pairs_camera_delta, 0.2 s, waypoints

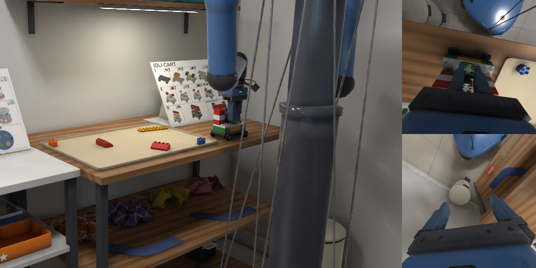R 441 -86 1925, -4 97 24, -100 -4 -2, 94. L 132 -65 1915, -5 97 24, -71 14 -69, 25. Base. Camera 487, 4 -97 -25

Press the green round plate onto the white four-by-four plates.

R: position x=+0 y=+0 z=+0 | L: position x=-1 y=+3 z=+3 rotation rx=+0.1 ry=+0.1 rz=+0.0 grip=-25
